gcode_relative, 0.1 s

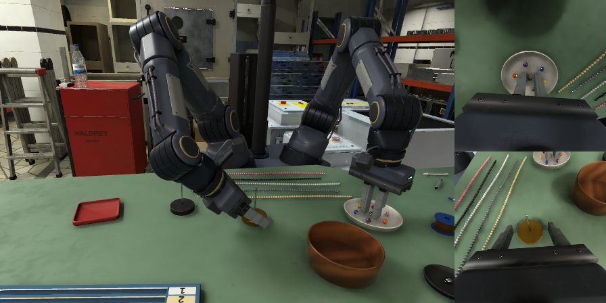R 422 -241 922, -2 75 -67, 100 3 0, 74. L 498 14 920, -1 3 -100, -98 -22 0, 15. Camera 868 -480 1251, -87 34 -36, 35 94 3

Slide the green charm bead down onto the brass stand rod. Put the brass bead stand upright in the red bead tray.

T1 G91 G1 X-0.2 Y0.2 Z-1.1
T2 G91 G1 X-0.2 Y0.0 Z-0.3
